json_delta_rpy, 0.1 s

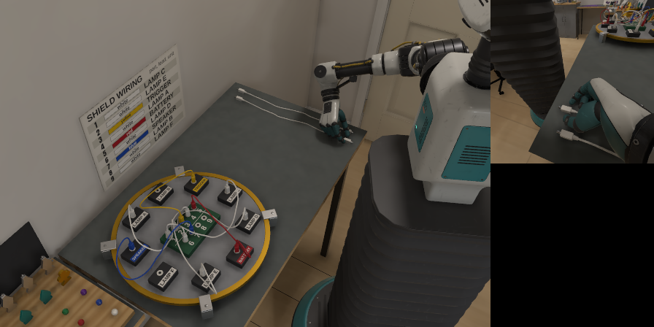R 162 -428 18, -56 26 -79, 42 91 0, 13, tips 15 27 124, 16 67 125, 6 44 75, -10 40 66, -21 39 60. Base. Camera 370 809 1142, 8 -69 -72, -99 -12 0

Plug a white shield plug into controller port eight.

{"arm": {"position": {"x": 0.0, "y": -0.1, "z": -1.5}}}
